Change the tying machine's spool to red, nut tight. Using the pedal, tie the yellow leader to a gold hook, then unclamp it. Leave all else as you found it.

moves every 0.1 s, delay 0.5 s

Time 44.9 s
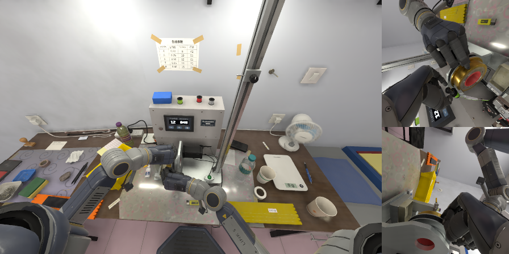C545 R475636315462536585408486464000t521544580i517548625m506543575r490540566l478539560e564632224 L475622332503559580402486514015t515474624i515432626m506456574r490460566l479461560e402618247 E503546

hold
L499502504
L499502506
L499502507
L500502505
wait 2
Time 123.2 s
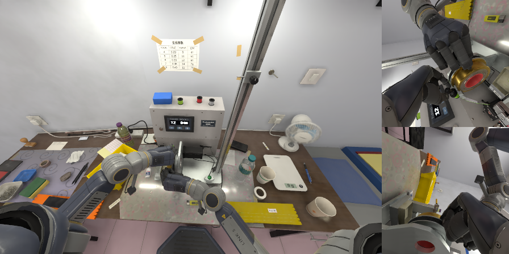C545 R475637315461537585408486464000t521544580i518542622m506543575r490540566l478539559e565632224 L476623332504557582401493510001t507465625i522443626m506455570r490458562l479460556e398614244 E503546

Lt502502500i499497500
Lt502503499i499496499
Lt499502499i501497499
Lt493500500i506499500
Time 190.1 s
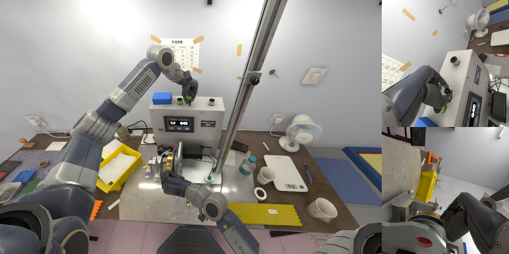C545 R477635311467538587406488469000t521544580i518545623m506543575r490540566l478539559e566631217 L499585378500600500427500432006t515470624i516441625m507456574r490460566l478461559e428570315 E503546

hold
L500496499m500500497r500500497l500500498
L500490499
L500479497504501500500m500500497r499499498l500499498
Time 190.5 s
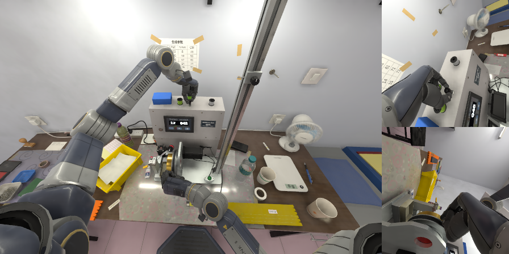C545 R477635311467538587406488469000t521544580i518545623m506543575r490540566l478539559e566631217 L499585378500600500427500432004t515468624i517442625m507456570r490460562l479460556e428570315 E503546

L499468494510501500500e492487499
L493472482513504501500m500499498e480494494
L484488467514508503500m500499498r500499499l500499499e469507488
L478501458514510505500
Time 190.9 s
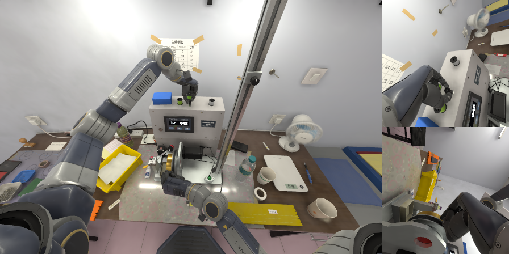C545 R477635311467538587406488469000t521544580i518545623m506543575r490540566l478539559e566631217 L499585378500600500427500432004t515468624i517442625m507456567r491460559l479460553e428569315 E503546

L477507455513511505500
L480511456513512505500t503485495r500498499
L482516458513512506500
L484522460513511506500e471526470
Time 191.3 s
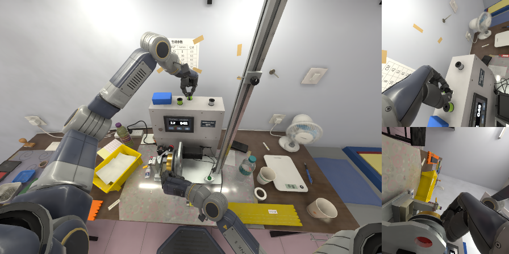C545 R477635311467538587406487469000t521544580i518545623m506543575r490540566l478539559e566631217 L497574373499599515423509436004t515468624i517442625m507455564r490459557l478459551e420567313 E503546

L486528462512511506500
L487533465512512506500
L489536467513512506500
L490538467513511506500
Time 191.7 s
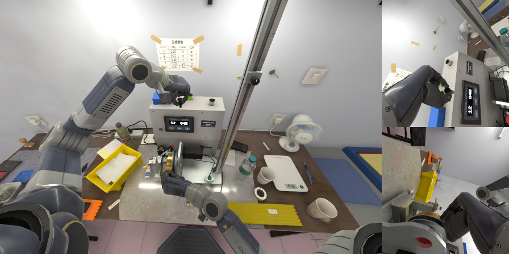C545 R477635311467538586406488469000t521544580i518545623m506543575r490540566l478539559e566631217 L488576358496594534414514450004t515468624i517442625m507455562r490458556l478458551e409575305 E503546

L491539467513511506500e490541435
L491537469512511506500e493534428
L492534471511511505500e497524423
L494530476510509504500e498511430
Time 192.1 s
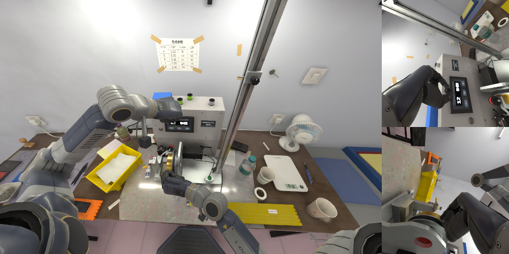C545 R477635311467538586406488469000t521544580i518545623m506543575r490540566l478539559e566631218 L482588342495585553406514469004t516468624i517442625m507455562r490457556l478458551e398589290 E503546

L495524483507507503500e496499448
L497519492504504502500e495494471
L499513501501502501500e497496491
L500508505500501501500
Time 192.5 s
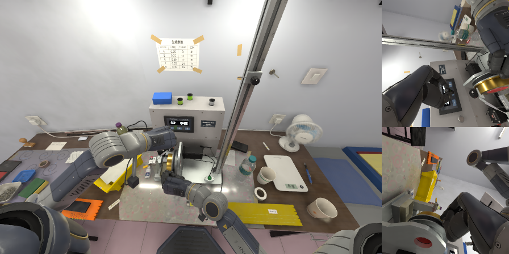C545 R477635311467538586406488469000t521544580i518545623m506543575r490540566l478539559e566631218 L477604329498572569401510488004t516468624i517442625m507455562r490457556l478458551e394607262 E503546

hold
hold
hold
hold
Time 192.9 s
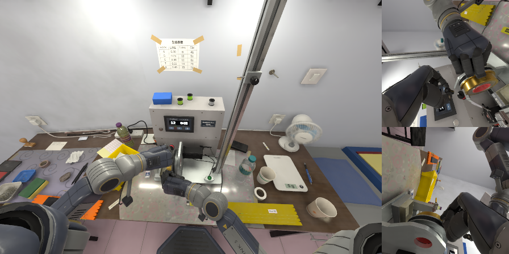C545 R477635311467538587406488469000t521544580i518545623m506543575r490540566l478539559e566631218 L475615323503563578400506499004t516468624i517442625m507455562r490457556l478458551e393609239 E503546

L501502503
L501505507
L501505508
L501504506
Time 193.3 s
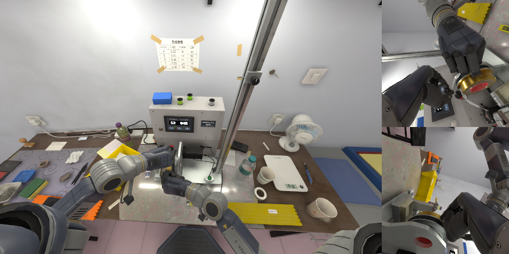C545 R477635311467538587406488469000t521544580i518545623m506543575r490540566l478539559e566631218 L475617324503563578400505500004t516468624i517442625m507455562r490457556l478458551e393609238 E503546

hold
L501500500
hold
hold
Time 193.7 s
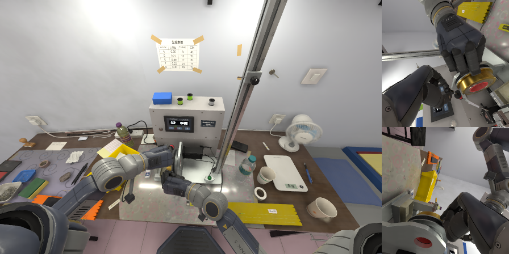C545 R477635311467538587406488469000t521544580i518545623m506543575r490540566l478539559e566631218 L475618326503563578400505500004t516468624i517442625m507455562r490457556l478458551e393609240 E503546

L501501500
L501503502
L501503503500499500500
L501503503
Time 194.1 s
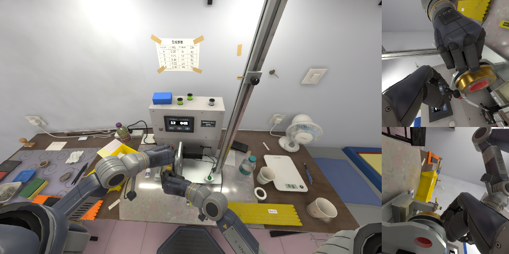C545 R477635311467538587406488469000t521544580i518545623m506543575r490540566l478539559e566631218 L475619328503563578400505500004t516468624i517442625m507455562r490457556l478458551e393609241 E503546

L501503503
L501503503
L501502503
L501502503
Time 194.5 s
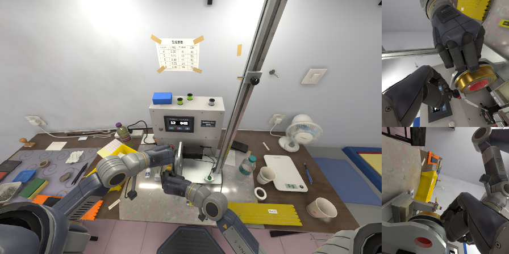C545 R477635311467538587406488469000t521544580i518545623m506543575r490540566l478539559e566631218 L475620329503563578400505499004t516468624i517442625m507455562r490457556l478458551e394610242 E503546

L500502504498500500500
L501502504496500500500
hold
hold
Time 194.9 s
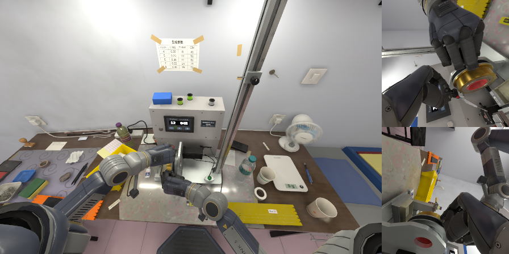C545 R477635311467538587406488469000t521544580i518545623m506543575r490540566l478539559e566631218 L476622330503563578400505499004t516468624i517442625m507455562r490457556l478458551e394610242 E503546

hold
hold
hold
R499500502500498501500
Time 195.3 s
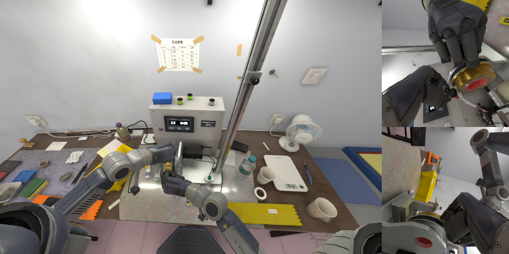C545 R477635311467538587406488469000t521544580i518545623m506543575r490540566l478539559e566631218 L476623332503566575400505499005t516468624i517442625m507455562r490457556l478458551e394610246 E503546

R498500505501496502500
R498501506
R500502505
hold
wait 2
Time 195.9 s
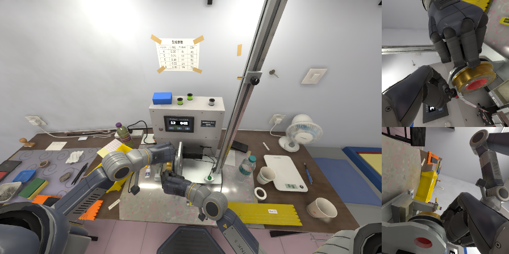C545 R477635312466538586406487468000t521544580i518545623m506543575r490540566l478539559e566631219 L476623332503566575400505499005t516468624i517442625m507455562r490457556l478458551e394610246 E503546

hold
Ri499502501
R501499499
Ri499504501
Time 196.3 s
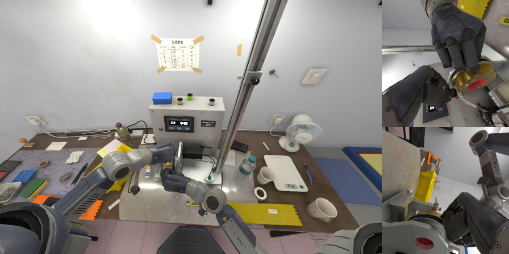C545 R476636314463536586407486466000t521544580i518545623m506543575r490540566l478539559e565632221 L476623332503566575400505499005t516468624i517442625m507455562r490457556l478458551e394610246 E503546

Ri499504501
Ri500502501
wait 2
R501501502
R501502504
R501503505 L500499499
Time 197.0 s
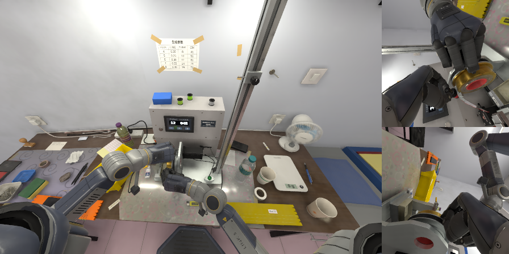C545 R476636314463536586407486466000t521544580i517546624m506543575r490540566l478539559e565632221 L476623332503566575400505499005t516468624i517442625m507455562r490457556l478458551e394610246 E503546

R501503507
R501503508
R502503509i499501500
hold
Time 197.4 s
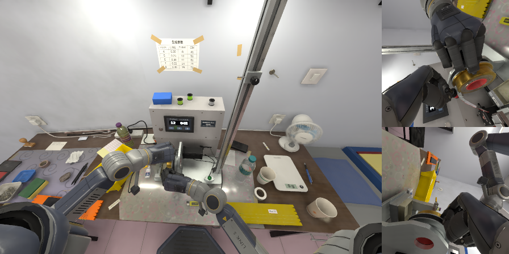C545 R476636314463536585407486465000t521544580i518548625m506543575r490540566l478539559e565632221 L476623332503566575400505499005t516468624i517442625m507455562r490457556l478458551e394610246 E503546

hold
Ri500499500 Lt501490497i501509497m500500501
R502503510i499500500 Lt500501499i500499499m500500502r500501501l500500501
R502504511i500499500 Lt500505500i500495500r500501502l500501502
